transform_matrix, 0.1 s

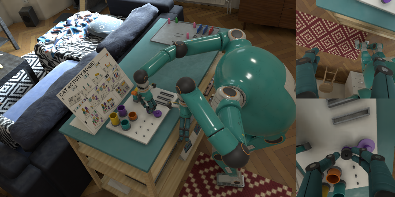R 505 195 855, -1 -1 -100, -91 41 0, 28, tips 0 -23 145, 12 22 146, -12 22 146. L 241 378 1007, 0 0 -100, 0 -100 0, 126, tips 0 75 145, 12 -74 147, -12 -74 147. Base. Camera 75 1052 1923, 30 -62 -72, -94 -29 -14
right matrix: -0.415 -0.910 -0.006 0.505 -0.910 0.415 -0.012 0.195 0.013 0.001 -1.000 0.855; gripper: 0.028; thumb: 0.000 -0.023 0.145; index: 0.012 0.022 0.146; middle: -0.012 0.022 0.146
left matrix: 1.000 0.001 0.002 0.241 0.001 -1.000 -0.001 0.378 0.002 0.001 -1.000 1.007; gripper: 0.126; thumb: 0.000 0.075 0.145; index: 0.012 -0.074 0.147; middle: -0.012 -0.074 0.147
base: 0.000 0.000 0.000

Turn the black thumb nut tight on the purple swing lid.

right matrix: 0.026 -1.000 0.000 0.505 -1.000 -0.026 -0.013 0.196 0.013 0.001 -1.000 0.856
left matrix: 1.000 0.000 0.002 0.242 0.000 -1.000 -0.001 0.378 0.002 0.001 -1.000 1.007
